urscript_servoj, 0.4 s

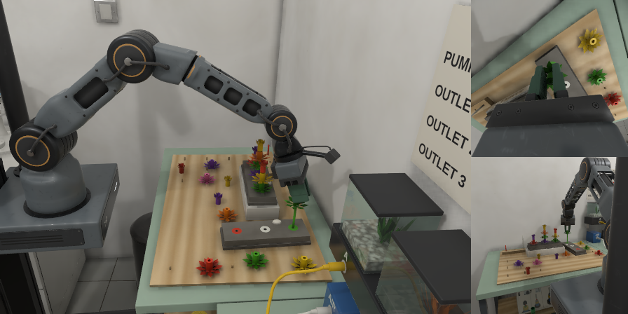R joints 10 42 77 -8 41 -159, 659 -127 135, 32 -16 -93, -43 -90 0, 14. Torso joints 521. Base. Camera 386 -848 613, 14 88 -45, 99 -14 3
servoj([0.1802, 0.7319, 1.3515, -0.1473, 0.7087, -2.7809])
rq_move(217)
set_torso([0.521])
set_base([0.000, 0.000, 0.0000])

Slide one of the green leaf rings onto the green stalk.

servoj([0.1806, 0.7364, 1.3545, -0.1483, 0.7012, -2.7795])
rq_move(255)
